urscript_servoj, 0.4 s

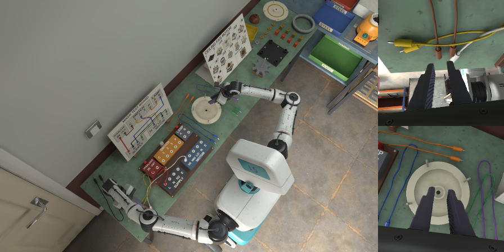R joints 65 75 -65 105 77 -68 16, 521 -378 170, 41 11 -91, 26 -97 0, 23. L joints 78 32 -108 37 112 -106 13, 433 363 60, -63 -10 -77, 16 -99 0, 23. Torso joints 387. Base. Camera 138 430 1825, 21 -33 -92, -77 -63 5
servoj([1.1323, 1.3008, -1.1397, 1.8376, 1.3493, -1.1857, 0.2713]) # right
rq_move(208) # right
servoj([1.3664, 0.5586, -1.8860, 0.6481, 1.9617, -1.8536, 0.2239]) # left
rq_move(209) # left
set_torso([0.387])
set_base([0.000, 0.000, 0.0000])

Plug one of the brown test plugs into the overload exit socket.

servoj([1.2947, 0.5149, -1.8841, 0.5889, 1.9261, -1.8134, 0.1558]) # left
set_base([0.000, 0.000, 0.0003])
